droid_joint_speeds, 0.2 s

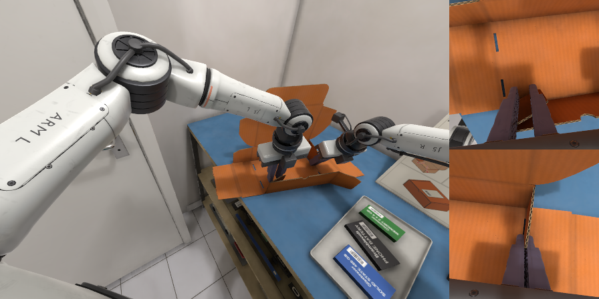R joints 96 30 -118 68 -82 43 13, 676 -191 869, 42 19 -89, 41 -91 0, 2. L joints 106 -2 -120 71 -73 62 96, 530 -41 896, 17 -3 -98, 46 -88 11, 18. Torso joints 356. Base. Camera 147 24 1332, 72 21 -66, 28 -96 0

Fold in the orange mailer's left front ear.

[0.00, 0.00, 0.00, 0.00, 0.00, 0.00, 0.00, 1.00, 0.00, -0.08, 0.01, -0.02, 0.00, 0.01, 0.07, 0.86, 0.000, 0.000, 0.000, 0.00]
